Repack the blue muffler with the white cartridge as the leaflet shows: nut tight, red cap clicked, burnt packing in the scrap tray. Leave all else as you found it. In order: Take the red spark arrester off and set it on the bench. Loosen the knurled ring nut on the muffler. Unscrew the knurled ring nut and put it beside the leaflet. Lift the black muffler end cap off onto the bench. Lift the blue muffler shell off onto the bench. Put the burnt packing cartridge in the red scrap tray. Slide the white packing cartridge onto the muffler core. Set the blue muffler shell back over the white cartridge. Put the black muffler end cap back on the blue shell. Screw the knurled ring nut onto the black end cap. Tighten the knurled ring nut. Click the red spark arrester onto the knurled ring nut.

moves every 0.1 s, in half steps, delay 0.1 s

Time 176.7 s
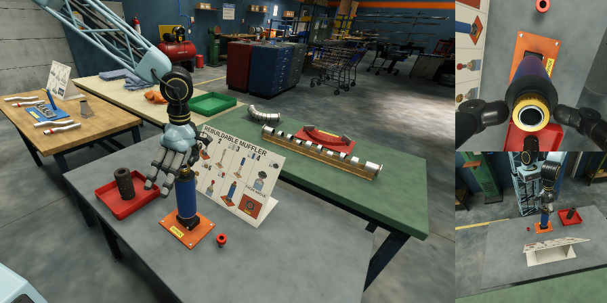C533 R469609387500600500461500408048t500463658i530624657m500535660r470624657e381470361

R500498500500406500500
R500498500502404501500e539474469
R500500500502402501500
R500500500500402500500
R501500498500402500500
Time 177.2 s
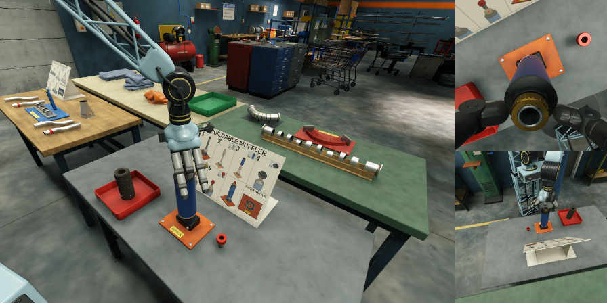C533 R469609388500600500549500413048t500463658i530624657m500535660r470624658e392462352

R500498500500402500500
R498498499500402500500
R498500499502402501500
R500500500500402503500
R501500498499400502500
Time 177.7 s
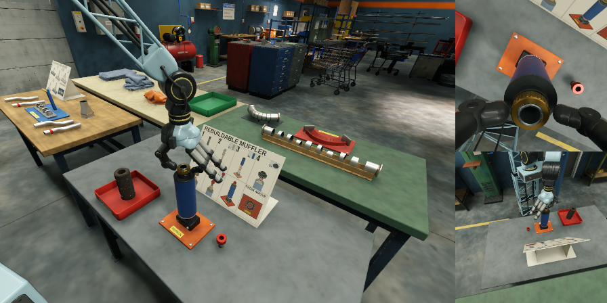C533 R469609387500600500599500489048t500463658i530624657m500535660r470624658e402456343

R500498500500400500500
R500498500502402501500
R500500500502404501500
R500500500502406501500e525494481
R498500499500406500500
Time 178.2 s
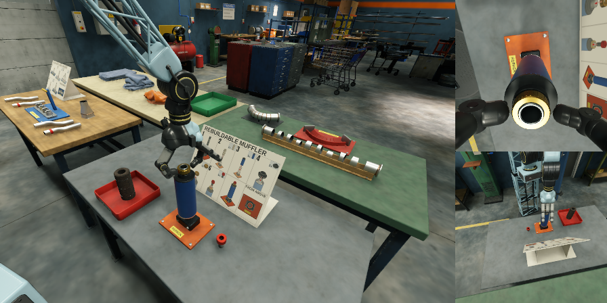C533 R469609388500600500568500574048t500463658i530624657m500535660r470624658e412453336

R498500499500406500500
R501500498500406500500
R501500498502406501500
R500500500500406503500
R500498500500406500500
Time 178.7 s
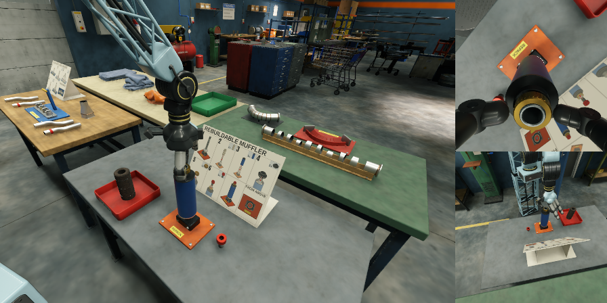C533 R469609387500600500484500599048t500463658i530624657m500535660r470624658e419452330

R502500501500406500500
R500500500502406501500
R501500498502406501500
R501500498500406500500
R500500500500406500500
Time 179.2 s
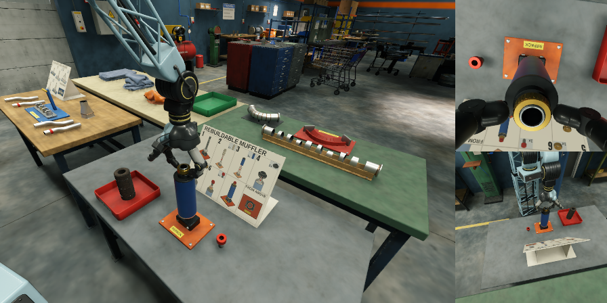C533 R469609387500600500413500549048t500463658i530624657m500535660r470624658e428452325

R499500502502406501500e525502484
R500500500502406501500
R498500499500406500500
R500500500500406500500
R500500500502416501500t500502500m500497500
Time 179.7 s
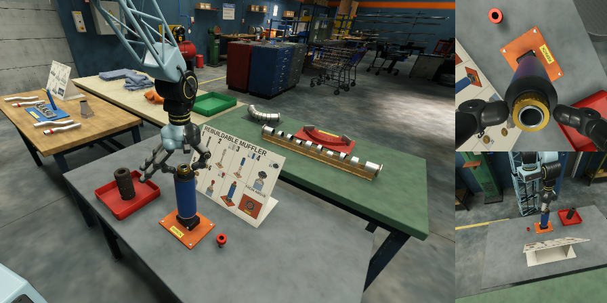C533 R469609387500600500408500462048t500463658i530624657m500535660r470624658e435452320

R500500500502442501500t500504500m500495500
R500500500500470500500m500495500
R500500500500490500500m500495500
R500500500500498500500t500505500m500495500
Rt500506500m500499500
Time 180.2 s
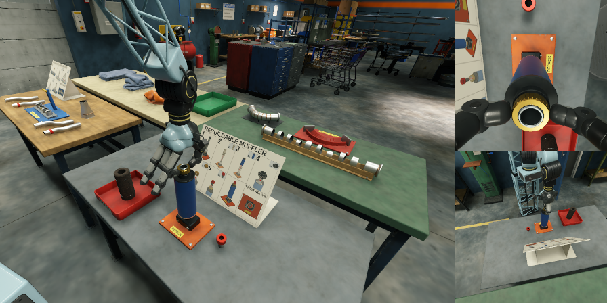C533 R469609388500600500435500424040t500467658i530624657m500530660r470624658e440453317

Rt500502500m500497499
Rt500508497i500498502m500485494r500498502
R498500499500504500500t500514493i500494505m500474487r500495505
R500500500500532500500t500518491i500490508m500470483r500491507
R500500500500570500500t500517492m500473485r500491507
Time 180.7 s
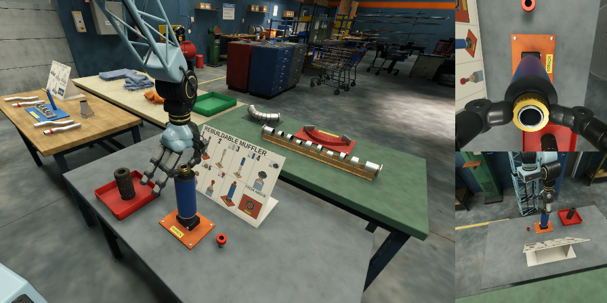C533 R469609387500600500434500425034t500469658i530622659m500527660r470622660e439453317

R500498500500592500500t500517492i500492506m500473486r500492506
R500498500500596500500t500516493i500492505m500474487r500492505
R500498500498594499500t500515493i500492505m500475488r500492505
R501498498498594499500t500514494i500492505m500477489r500492505e465498523
R502498501500596500500i500492505r500492505
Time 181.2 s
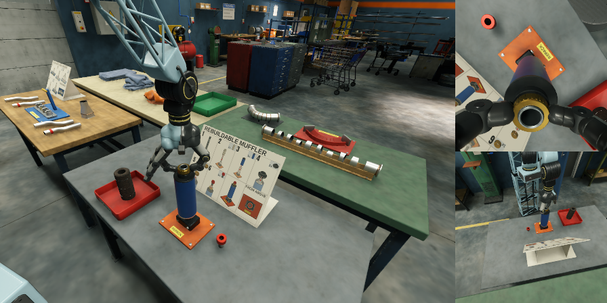C533 R469609387500600500400500494034t500470657i530609669m500527659r470608669e433452321

R503498500500596500500t500513495i500492505m500478490r500492504
R503498500498594499500i500494503m500479490
R503498500498594499500t500512495
R503498500500596500500t500511495i500498501m500479491r500496502
R503498500500596500500i500497501m500481491
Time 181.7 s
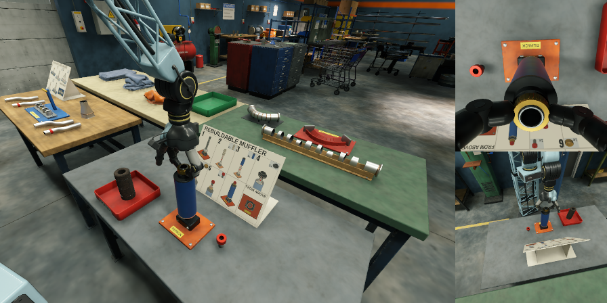C533 R469609388500600500433500574034t500470658i530599675m500528660r470598675e424452327

R503498500498594499500
R504498498498594499500t500510495
R504498498500594500500i500498501m500481492r500499500e469504524
R504498498500596500500
R504498498499596502500
